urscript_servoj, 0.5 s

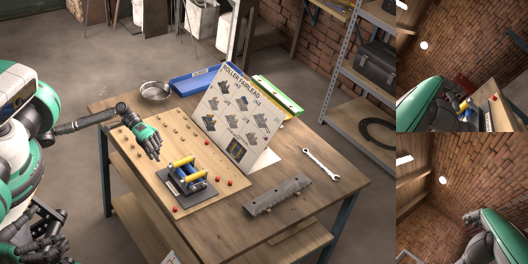R joints 24 36 62 140 80 -83 88, 317 -368 574, 64 76 12, 75 -65 11, 96, tips 15 -12 123, 21 106 124, 4 106 125, -13 107 122, -28 104 102. L joints -13 23 32 116 93 -65 -69, 428 314 142, 55 -33 -77, -51 60 -62, 42, tips 14 -12 127, 21 -86 128, 5 -51 110, -10 -40 66, -21 -39 60. Torso joints 300. Base. Camera 645 -966 1417, -4 75 -66, 99 12 8
servoj([0.4221, 0.6218, 1.0856, 2.4365, 1.4021, -1.4528, 1.5410]) # right
rq_move(0) # right
set_thumb([0.015, -0.012, 0.123]) # right
set_index([0.021, 0.106, 0.124]) # right
set_middle([0.004, 0.106, 0.125]) # right
set_ring([-0.013, 0.107, 0.122]) # right
set_little([-0.028, 0.104, 0.102]) # right
servoj([-0.2213, 0.3976, 0.5530, 2.0267, 1.6196, -1.1396, -1.2069]) # left
rq_move(144) # left
set_thumb([0.014, -0.012, 0.127]) # left
set_index([0.021, -0.086, 0.128]) # left
set_middle([0.005, -0.051, 0.110]) # left
set_ring([-0.010, -0.040, 0.066]) # left
set_little([-0.021, -0.039, 0.060]) # left
set_torso([0.300])
set_base([0.000, 0.000, 0.0000])

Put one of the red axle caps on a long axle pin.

rq_move(63) # left
set_thumb([0.015, 0.013, 0.123]) # left
set_index([0.016, -0.106, 0.124]) # left
set_middle([0.006, -0.044, 0.075]) # left
set_little([-0.021, -0.039, 0.059]) # left
set_base([0.000, 0.000, -0.0002])
